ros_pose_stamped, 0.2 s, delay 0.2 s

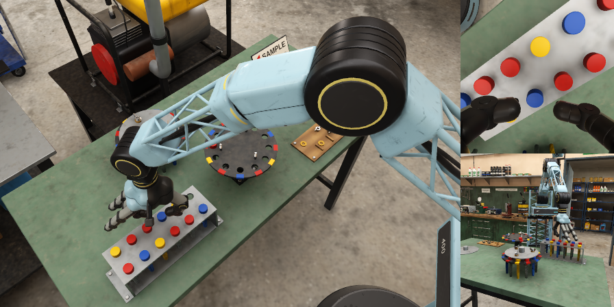R 835 34 163, 0 0 -100, 90 44 0, 36, tips 0 -31 158, 30 124 157, 0 28 160, -30 121 160. Base. Camera 499 382 1036, 21 -56 -80, -94 -35 0
pose: {position: {x: 0.8345, y: 0.0345, z: 0.1633}, orientation: {x: -0.531, y: -0.848, z: 0.000, w: 0.001}}
gripper: {position: 0.0358}
thumb: {thumb_x: 0.0000, thumb_y: -0.0309, thumb_z: 0.1578}
index: {index_x: 0.0303, index_y: 0.1244, index_z: 0.1571}
middle: {middle_x: 0.0000, middle_y: 0.0282, middle_z: 0.1595}
ring: {ring_x: -0.0303, ring_y: 0.1208, ring_z: 0.1605}
base: {forward: 0.0000, left: 0.0000, turn_left: 0.000}

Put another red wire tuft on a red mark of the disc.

pose: {position: {x: 0.8485, y: 0.1396, z: 0.1530}, orientation: {x: -0.558, y: -0.830, z: -0.002, w: -0.002}}
gripper: {position: 0.0357}
thumb: {thumb_x: 0.0000, thumb_y: -0.0307, thumb_z: 0.1578}
index: {index_x: 0.0303, index_y: 0.1242, index_z: 0.1573}
middle: {middle_x: 0.0000, middle_y: 0.0283, middle_z: 0.1594}
ring: {ring_x: -0.0303, ring_y: 0.1242, ring_z: 0.1570}
base: {forward: 0.0003, left: 0.0000, turn_left: 0.000}
